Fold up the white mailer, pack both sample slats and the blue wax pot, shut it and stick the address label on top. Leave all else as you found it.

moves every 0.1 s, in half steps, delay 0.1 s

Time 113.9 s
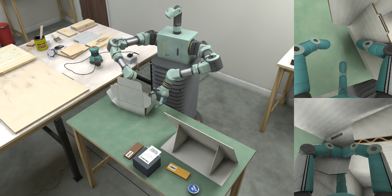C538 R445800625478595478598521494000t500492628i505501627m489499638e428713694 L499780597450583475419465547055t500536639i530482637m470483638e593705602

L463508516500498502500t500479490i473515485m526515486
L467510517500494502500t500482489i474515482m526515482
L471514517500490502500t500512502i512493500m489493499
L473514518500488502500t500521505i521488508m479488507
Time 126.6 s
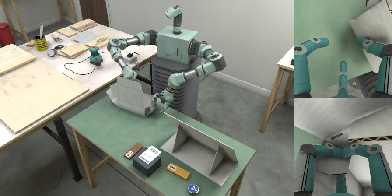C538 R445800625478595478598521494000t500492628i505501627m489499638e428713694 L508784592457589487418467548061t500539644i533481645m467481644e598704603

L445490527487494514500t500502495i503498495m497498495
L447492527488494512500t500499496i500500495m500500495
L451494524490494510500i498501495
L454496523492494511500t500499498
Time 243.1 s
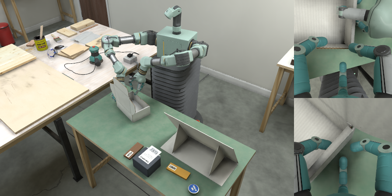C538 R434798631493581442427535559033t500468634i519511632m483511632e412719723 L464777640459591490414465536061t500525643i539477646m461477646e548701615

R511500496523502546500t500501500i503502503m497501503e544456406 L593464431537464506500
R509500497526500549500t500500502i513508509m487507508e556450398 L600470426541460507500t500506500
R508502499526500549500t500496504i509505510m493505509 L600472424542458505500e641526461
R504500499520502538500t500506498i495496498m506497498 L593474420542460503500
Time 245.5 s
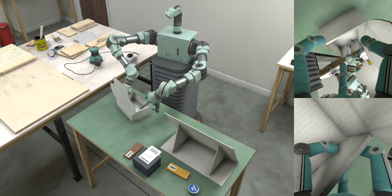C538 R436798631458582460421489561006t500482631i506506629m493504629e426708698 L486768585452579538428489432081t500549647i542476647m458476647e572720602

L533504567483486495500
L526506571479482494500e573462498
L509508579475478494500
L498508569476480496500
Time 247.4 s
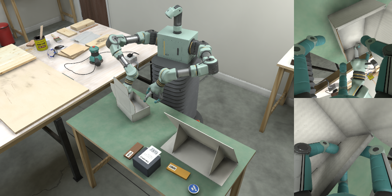C538 R436798631458582460421489561006t500482631i506506629m493504629e426708698 L491770604451586513438477425081t500549647i542476647m458476647e588710601

R494520501502500513500 L605490457498536514500
R494514499502498513500 L599490456498534514500
R494514499500494510500 L566490459502524511500
R494514497498490510500 L531490461505512505500
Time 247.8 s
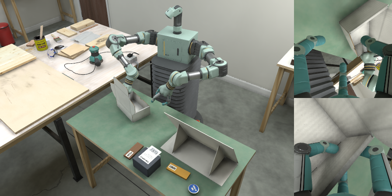C538 R436798631457581461421487559006t500482632i505506630m493504629e426708698 L507769597449583521427471438081t500549647i542476647m458476647e603714601

R496514497499486508500 L504492462510504500500
R496514497499482506500 L494492462513498498500
R498514498499480506500 L492494462513496498500
R499514496499480504500 L493494460513496498500
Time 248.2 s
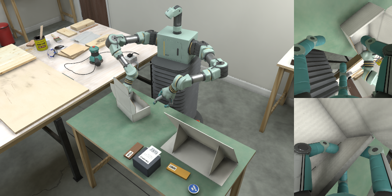C538 R435798630459580457416486553006t500482632i505506630m493504629e425707699 L508768590448581528426474438081t500549647i542476647m458476647e604716601

R500514498501482504500 L491494460510496500500
R501516496502482502500i482486481m521488481e488522510 L487496459510496500500
R500518498e488530508 L475498457511496498500
R500522500502492500500e489534506 L465498454509498497500
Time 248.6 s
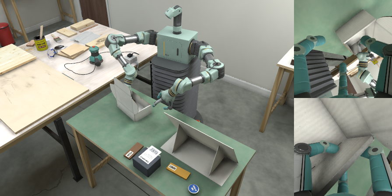C538 R435798629462579452412485544006t500482632i504506630m493504630e424708701 L507767583448579532427478435081t500549647i542476647m458476647e599717600

R500526502502496500500i482486480 L455498452509498497500
R500528502 L455498454507498497500
L467500468
L481500482502500498500
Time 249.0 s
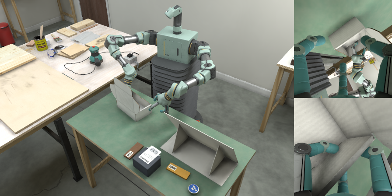C538 R436798629463579451411485543006t500482632i505507630m493504629e422710703 L501767576449578535428483433081t500549647i542476647m458476647e585718600

hold
hold
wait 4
L502498502
hold
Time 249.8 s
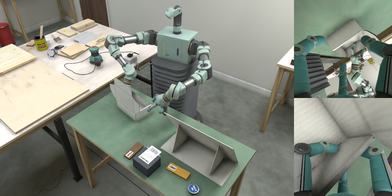C538 R436798629463579451411485543006t500482632i505507630m493504629e422710703 L498767574449578536427484433081t500549647i542476647m458476647e580718601

hold
hold
R500532502 L467506482488498512500
R500534502 L435514467478496523500
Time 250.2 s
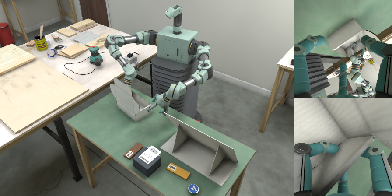C538 R436798629463579451411485543006t500482632i505507630m493504629e422710703 L499767574449578536427484433081t500549647i542476647m458476647e580718601

R500536502 L412522467473494526500
L412524483480494521500
L425518510490498510500
L442512531498502502500
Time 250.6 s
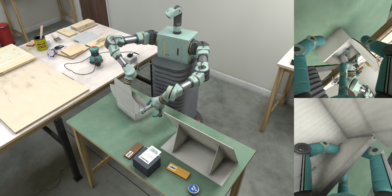C538 R436798629464579451411485542007t500483631i504507630m493505629e422711703 L489769570440576526431469434081t500549647i542476647m458476647e575722601

L464502545505508495500
L485498552508512487500
L514492549511514482500
L537490547510514475500
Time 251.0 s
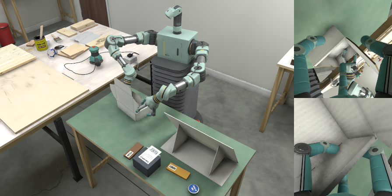C538 R436799629464579451410486542007t500483631i504507630m493505629e422711703 L479771576441576528430469436081t500549647i542476647m458476647e570723602

L548490549506510475500
L547496557498502477500
L533500567487492484500e562460492
L518504572479486490500t500497500e565456497
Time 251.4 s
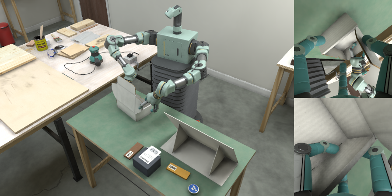C538 R436799628464579450410486542007t500483631i504507630m493505629e422711703 L486770584454582534423481440082t500551647i542476647m458476647e573718602

L506502558482488497500t500495500
hold
Lt500494500
hold
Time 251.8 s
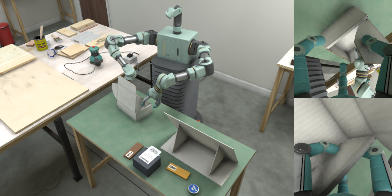C538 R436799628465579450410486542007t500483631i504507630m493505629e422711703 L489770593455587522426478436082t500551647i542476647m458476647e582712601

Lt500495499
hold
L488500512494496501500t500496499
L469498529485486506500
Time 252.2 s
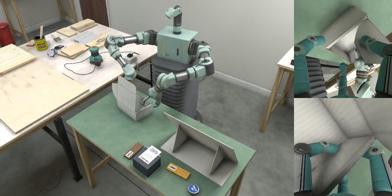C538 R436799628465579450410486542007t500483631i504507630m493505629e422711703 L489770593455587522426477436080t500548646i542476647m458476647e582712601

L448496542476478510500
L432494543475474516500
L424496532476476520500t500499501
L418496518478478523500t500500501
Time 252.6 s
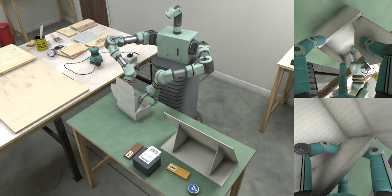C538 R436799628465579450410486542007t500483631i504507630m493505629e422711703 L482770598450586507435467432079t500546646i542476647m458476647e581708602

L420498507480482521500t500502501
L423500497480484521500t500503500
L433502489485486516500t500504500
L442504482490490512500t500505500
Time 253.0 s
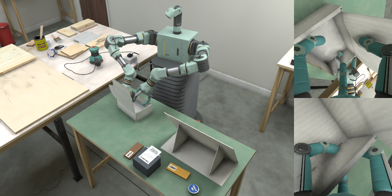C538 R436799628465579450410486542007t500483631i504507630m493505629e422711703 L471770600441580492447454429078t500544647i542476647m458476647e573707604

L458502483495494507500t500505500
L476502488t500505500
R499530506 L487500494t500505501
Rt500518488 Lt500506501
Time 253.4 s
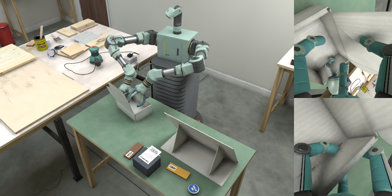C538 R436799628464579450411486542007t500483631i504507630m493505629e422711703 L461770597436575484454446429079t500546646i542476647m458476647e567709605

L506498503500502498500
L522498514503504496500
L542496525505506493500t500505500
L563496537508508491500
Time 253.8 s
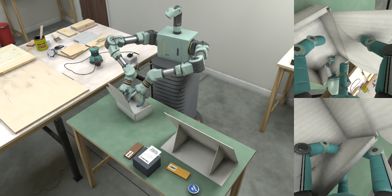C538 R436799628464579451411485543007t500483631i504507630m493505629e422711702 L462770598436575485454446430081t500549647i542476647m458476647e567709605

L578498544513512486500
L588500543515516484500t500501500
L594500532518520481500t500493500i496503499m504502499
L599500515519522481500t500489496
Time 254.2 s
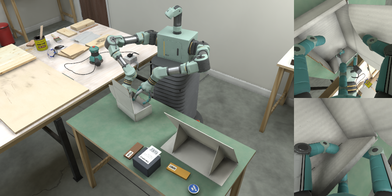C538 R436799628464579451411485543007t500483631i504507630m493505629e422711702 L474770604440580492446453430083t500553647i542476647m458476647e576706603

L588506495518530481500t500488495i496503499m504502498
L565512477515542484500t500495498i495503495m505503496
L539518464512552488500t500497500i495503499m505503499
L522522457512558492500t500490498i486508496m514508496
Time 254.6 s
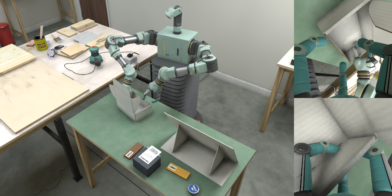C538 R436799628463579451411485543007t500483631i504507630m493505629e422711702 L489771605449586509431466436068t500541643i537479645m463479645e587707602

L511524457509560493500t500497499i497502499m503502499
L507526459509560493500t500491497i489506496m511506496
L494528462507552495500t500504499i506497499m494497499
L481536468505536497500t500498498i498501498m502501498
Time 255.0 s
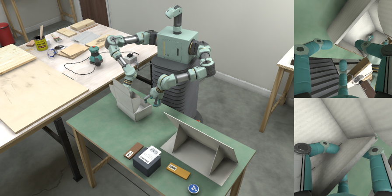C538 R436799628464579451411485543007t500483631i504507630m493505629e422711702 L492774599458587528414472457051t500535642i529484642m471484642e582714601

L472542475t500506500i507496500m493496500
L473546481
L485542483498502500500m495497500
L496536485
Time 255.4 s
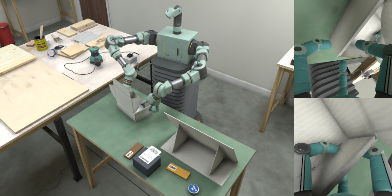C538 R436799628464579451411485543007t500483631i504507630m493505629e422711702 L489782594467586538407475475057t500538641i531482641m469482641e571720602

L504528489
Li501499500
hold
Lm505498501
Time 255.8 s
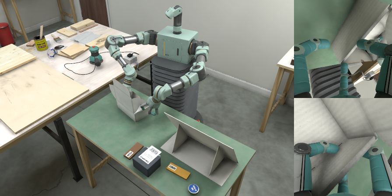C538 R436799628463579450411485543007t500483631i504507630m493505629e422711702 L489785592466586538407474475063t500539641i533481641m462483640e569722602

hold
Lm507498501
Rt500514491i486488486m517490486 Lm507497501
R499526506t500505497i495496496m506496496 L498516502m508497501
R499520506t500499500i501500500m500500501 L498518502m509497501
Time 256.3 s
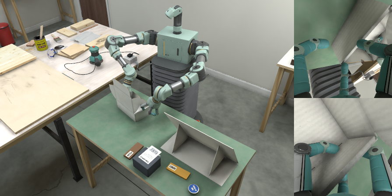C538 R436799628463579450411485543007t500483631i504507630m493505629e422711702 L489785592466586538407474475064t500539641i534480641m461483640e569722602

R501514504502500500500t500498500i502501500m498501500 L497520504m510497501
R502498502t500499500i501500500m499500500 L497520504m511497501
R502492502t500499500i501500500m499501500 L497522506m512497501
R502488502t500494500i509504501m493505501 L497524506t500502501m513496501
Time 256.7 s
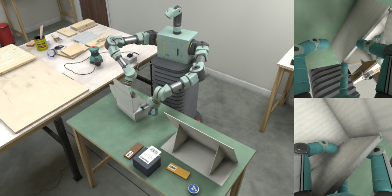C538 R436800629464580452411485542010t500480631i505508630m491505630e422712702 L489785592466586539407475475064t500538641i534480641m461482640e569722602

R503486505498500502500t500486500i521508501m486509502 Lm514496501
R505484507t500484501i523509501m486508502 Lm515496501
R507486507t500493501i522507501m489506502 Lt500503501m516496501
R509486508500504500500i519506501m491505502
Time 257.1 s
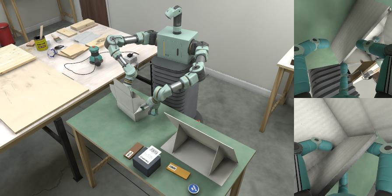C538 R436798629463579451411485543041t500466632i523516631m479512632e422711703 L488785592466585539407475474063t500538640i534480641m462481640e569723602

R511484508504516499500t500499505i519506505m491505506 Lm517496500
R513478508507532497500t500498504i514504505m493504505 Lt500504501
R516472511507544495500t500494509i516505511m491505510 Lm517496500
R520464514504552490500t500497505i507501507m497501503 Lm517496500
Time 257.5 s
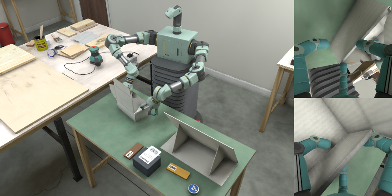C538 R438796631459580457416485552062t500465636i541522636m470518637e424708701 L488785592466585540407475474063t500538640i534480641m463481641e569723602

R529456521495550483500t500493508i511505510m492504508 Lt500504502m518496500
R536446526484548475500t500491505i500502506m492505505
R537438533479546468500i495500504 Lt500504502m519496499
R532434536480546464500i491498501
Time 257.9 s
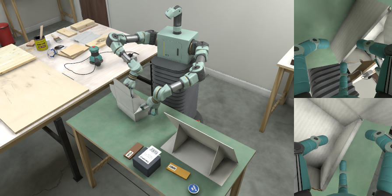C538 R443788635457583466433496574082t500456645i551527647m460523646e427704698 L488785592466585540407475474063t500538641i534480641m464481641e569722602

R525438535482546460500t500497501i493498500 Lm519495499
R515446531484546461500 Lm520495498
R503460529484546461500
R495470528484546461500
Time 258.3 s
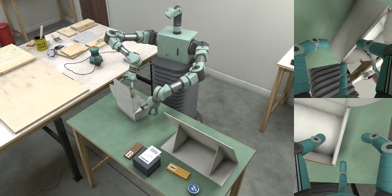C538 R448778641467588466457518589082t500452647i543525647m458525646e422702707 L488785592466585540407475474063t500538641i534480641m464481641e569722602

R491476527484546461500i499500500 Lt500505501m520495498
R488476524486546461500 Lm521496498
R488478524486546461500
R484480522487544459500e473524562 Lt500505502m521496498
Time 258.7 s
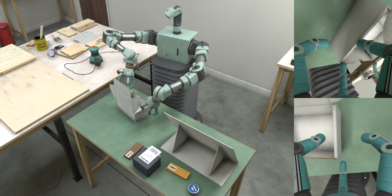C538 R447774645478591466488532594081t500451647i543525647m458525646e416706717 L488785592466585540407475473063t500539641i534480641m465480641e569722602

R473482518489542456500
R458484511492536452500
R446488507495532448500 Lm521496497
R438488504495530446500
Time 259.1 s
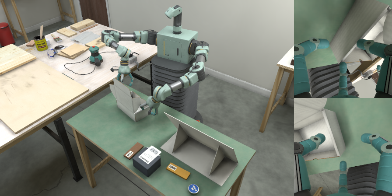C538 R442771648494593464520537591081t500451647i543525647m458525646e412711729 L488785592466585539407475473063t500539641i534480641m465480641e569722602

R435488501495530444500
R433486501495530444500 Lm522496497
R433486499495528444500
R433486499497528447500
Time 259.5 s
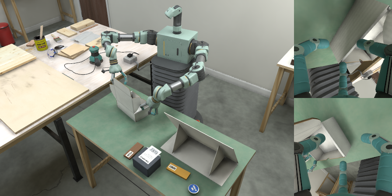C538 R432769648517590460546528584081t500451647i543525647m458525646e409718740 L488784592466585539407475473063t500539641i534480641m465480641e569722602

R436488495497528449500 Lm522496496
R444490486498526455500
R463498467497518467500 Lm522497496
R488506449497510481500
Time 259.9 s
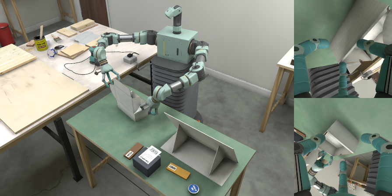C538 R422767647536581454565513575081t500451647i543525647m458525646e408723744 L488784592466585539407475473063t500539641i534480641m465480641e569722602

R516510444
R537510450
R548504468
R555502487502502502500 Lm522498496
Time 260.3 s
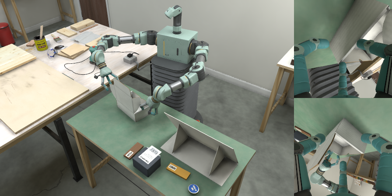C538 R423768640539579452568510573081t500451647i543525647m458525646e409725737 L488784592466585539407475473063t500539641i534480641m466479641e569722602

R557500510501504506500
R563500525502508511500
R565502533504512515500 Lt500504501
R572504531505516519500
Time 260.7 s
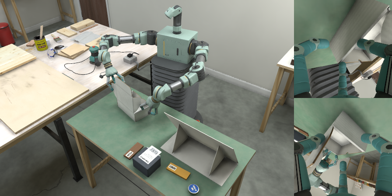C538 R434769640534581452570512571082t500451647i543525647m458525646e409725738 L488784593466585539407475474062t500540642i534480641m468480640e569722602

R577508515508520526500
R577508501507522528500 Lt500501500m517499499
R558504494505516521500e507474459 Lt500497499m515499500
Re507480473 Lt500496499m513498502
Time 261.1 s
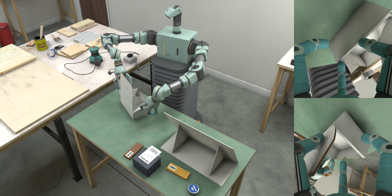C538 R445770643517586452575521563082t500450647i543525647m458525646e409721737 L488785593467586540406476474061t500543642i534480641m472480637e568722603

Rt500502500 Lm511498502
Lm510498503
Lm509497504
Rt500503499 Lm508497505
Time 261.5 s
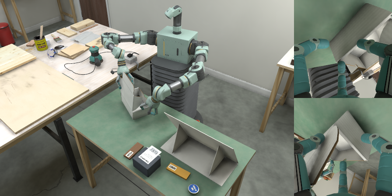C538 R447770643513587452576522561082t500450647i543525647m458525646e409719734 L488785593467586540406476474059t500539641i534480641m472480637e568722603

R498498500499502496500 Lm506497505
R487496504498504489500 L502526500m505497505
R476494508494506485500 L502524500m506497505
R470492511493508481500 L502522500m508496503
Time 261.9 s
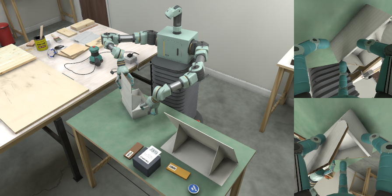C538 R446770643516586451577520560081t500453646i543525647m458525646e409719735 L488785592467586540406476474061t500539641i534480641m467482641e568722603

R469494513493508481500t500499501 L502520500m508495503
R469492513492508478500 L502518502
R473494516493506483500 L504508501t500508506i507496506m499489509
R478492523494506487500t500499500 L506492501t500517506i515492506m489483509
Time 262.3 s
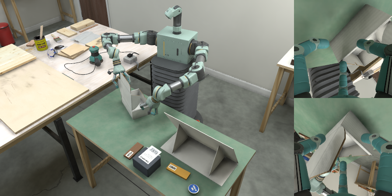C538 R442769645522582447581514556081t500452647i543525647m458525646e408723743 L488784592467586540406476475061t500539641i534480641m467482642e568722603

R485494528497502491500 L510478512493498495500t500519504i517490505m481479507
R491496529499502496500 L516468535490496486500m479479502
R496496522 L519452558486492473500m486490498
R502496514 L520456585480490460500m495504497e479412519
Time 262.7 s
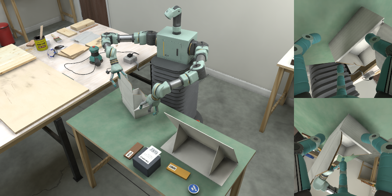C538 R438769649526579445584510554081t500451647i543525647m458525646e408724750 L489781595471588536406479474104t500558646i551471647m450462650e570719602

L512476593478484450500m500508497
R502498502 L499500589477478447500m501508498
L484526572476472451500
L472548556477470457500
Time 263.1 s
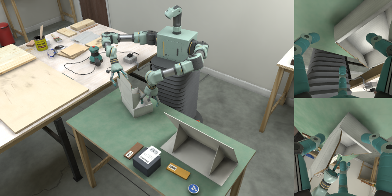C538 R438768650526579444584511554082t500451647i543525647m458525646e408724752 L491778609494597523406502466104t500559646i552470647m448469647e565705606

L471566538479474468500m500501500
L480576523487482480500
L490576510
L498566502
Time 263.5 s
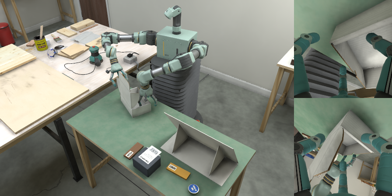C538 R438768650526579444584510554082t500451647i543525647m458525646e408724752 L487789615509599513413514452104t500559646i552470647m448470647e549705613

L500552500
L502540500
L502532502
L504534503
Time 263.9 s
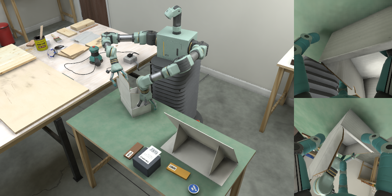C538 R438768650526579444584511554082t500451647i543525647m458525646e408724751 L486797615509599512414513451102t500558646i552470647m448470647e546711613

L506536503t500503501
Lt500505502
Lt500507502
L509532506t500508502
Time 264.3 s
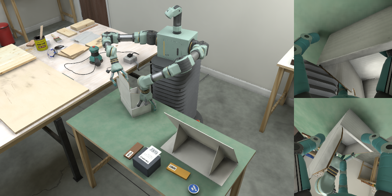C538 R438768650526579444584511554082t500451647i543525647m458525646e408724751 L486798614505599509413509451100t500554645i552470647m448470647e547712612

Lt500510502
Lt500511502
Lt500513502
Lt500514501
